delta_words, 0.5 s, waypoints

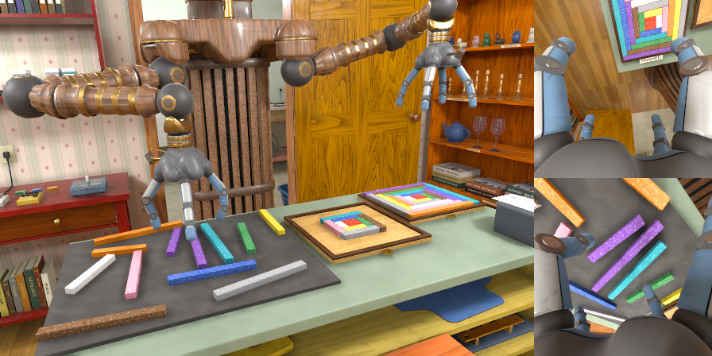R -208 342 867, 1 100 0, 97 0 24, 133, tips 0 -76 179, 146 0 157, 0 76 179, -146 0 158. L 532 121 1233, 0 100 0, -59 0 -81, 195, tips 0 110 179, 110 0 179, 0 -110 179, -110 0 179. Camera 418, -1 27 96, 100 4 0

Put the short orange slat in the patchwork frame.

R left 155 down 19 near 40 cw 4 open 1t500499500i499500500m500500500r501500500 L left 1 up 1 tipaway 0
